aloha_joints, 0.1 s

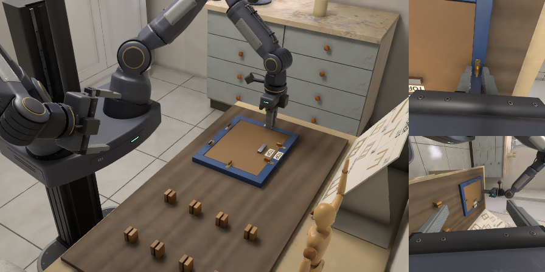R joints 23 11 7 103 36 87 -30, 373 -172 294, -10 88 -47, -6 47 88, 110. L joints 36 36 19 91 -38 53 9, 472 398 47, 0 0 -100, -12 99 0, 18. Torso joints 530. Base. Camera 1031 -653 794, -52 64 -56, 78 63 1
[0.630, 0.629, 0.331, 1.587, -0.667, 0.933, 0.152, 0.17, 0.400, 0.188, 0.117, 1.799, 0.632, 1.522, -0.531, 1.00, 0.530, 0.000, 0.000, 0.000]

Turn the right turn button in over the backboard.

[0.630, 0.628, 0.331, 1.587, -0.668, 0.932, 0.153, 0.00, 0.400, 0.188, 0.117, 1.799, 0.632, 1.522, -0.531, 1.00, 0.530, 0.000, 0.000, 0.000]
